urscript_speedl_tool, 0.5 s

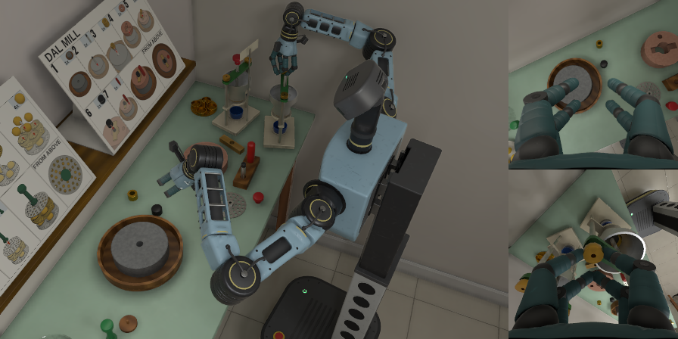R 147 1126 1529, -12 99 -10, 56 -2 -83, 20, tips 18 -18 129, 19 18 130, -19 5 126, -19 -5 126. L -175 1086 938, -44 83 34, 71 10 70, 39, tips 18 27 131, 19 -28 131, -19 -27 131, -19 27 131. Base. Camera 1386, 3 73 68, 100 -4 0

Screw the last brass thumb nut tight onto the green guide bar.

speedl(in_tool([0.020, -0.029, -0.003, 0.34, -0.05, 2.18]), a=5) # right
rq_move(244) # right
set_thumb([0.000, 0.000, 0.000]) # right
set_index([0.000, 0.000, 0.000]) # right
set_middle([0.000, 0.000, 0.000]) # right
set_ring([0.000, 0.000, 0.000]) # right
speedl(in_tool([0.000, 0.000, 0.000, 0.00, 0.00, 0.00]), a=5) # left
rq_move(165) # left
set_thumb([0.000, 0.000, 0.000]) # left
set_index([0.000, 0.000, 0.000]) # left
set_middle([0.000, 0.000, 0.000]) # left
set_ring([0.000, 0.000, 0.000]) # left
set_base([0.000, 0.000, 0.000])
